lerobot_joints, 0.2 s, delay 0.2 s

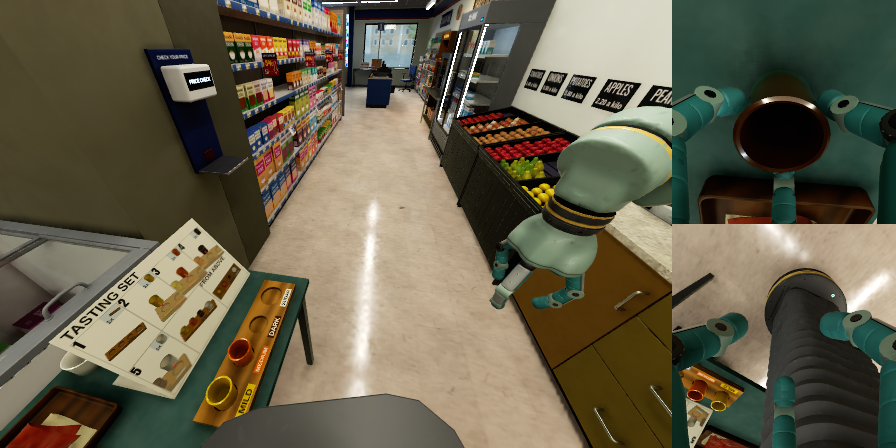R joints 114 73 -87 133 -114 130 21, 311 -328 434, 0 0 -100, -100 9 0, 60, tips 0 -38 147, 33 19 147, -33 19 146. L joints 128 136 -116 43 -136 85 5, -144 761 50, -1 3 -100, -38 92 3, 57, tips 0 36 147, 34 -19 147, -30 -17 147. Torso joints 492. Base. Head -5 38. Camera 108 -7 760, 78 -7 -62, -9 -100 0
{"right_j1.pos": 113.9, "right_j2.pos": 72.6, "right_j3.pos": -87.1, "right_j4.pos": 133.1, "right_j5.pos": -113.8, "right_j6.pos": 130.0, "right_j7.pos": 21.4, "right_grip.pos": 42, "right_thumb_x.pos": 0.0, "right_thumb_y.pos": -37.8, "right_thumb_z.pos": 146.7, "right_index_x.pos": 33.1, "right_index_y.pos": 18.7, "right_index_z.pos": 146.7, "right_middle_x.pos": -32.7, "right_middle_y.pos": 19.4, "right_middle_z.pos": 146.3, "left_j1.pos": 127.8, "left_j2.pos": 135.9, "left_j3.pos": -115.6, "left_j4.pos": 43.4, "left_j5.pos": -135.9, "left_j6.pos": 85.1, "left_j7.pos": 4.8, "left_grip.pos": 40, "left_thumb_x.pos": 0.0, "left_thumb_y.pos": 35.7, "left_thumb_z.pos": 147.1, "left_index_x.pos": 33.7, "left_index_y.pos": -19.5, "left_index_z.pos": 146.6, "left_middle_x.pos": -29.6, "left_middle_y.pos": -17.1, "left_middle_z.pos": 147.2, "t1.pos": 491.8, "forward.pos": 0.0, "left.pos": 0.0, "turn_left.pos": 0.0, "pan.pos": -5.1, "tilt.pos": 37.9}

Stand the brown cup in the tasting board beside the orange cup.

{"right_j1.pos": 114.0, "right_j2.pos": 72.6, "right_j3.pos": -87.1, "right_j4.pos": 133.0, "right_j5.pos": -113.8, "right_j6.pos": 130.2, "right_j7.pos": 21.2, "right_grip.pos": 42, "right_thumb_x.pos": 0.0, "right_thumb_y.pos": -37.1, "right_thumb_z.pos": 146.6, "right_index_x.pos": 33.1, "right_index_y.pos": 18.8, "right_index_z.pos": 146.7, "right_middle_x.pos": -33.1, "right_middle_y.pos": 19.5, "right_middle_z.pos": 146.4, "left_j1.pos": 117.0, "left_j2.pos": 137.6, "left_j3.pos": -108.9, "left_j4.pos": 56.6, "left_j5.pos": -135.3, "left_j6.pos": 93.2, "left_j7.pos": 8.7, "left_grip.pos": 27, "left_thumb_x.pos": 0.0, "left_thumb_y.pos": 21.4, "left_thumb_z.pos": 143.0, "left_index_x.pos": 17.3, "left_index_y.pos": -9.5, "left_index_z.pos": 141.6, "left_middle_x.pos": -15.3, "left_middle_y.pos": -8.4, "left_middle_z.pos": 142.0, "t1.pos": 490.9, "forward.pos": 0.1, "left.pos": 0.0, "turn_left.pos": 0.0, "pan.pos": -5.1, "tilt.pos": 37.9}
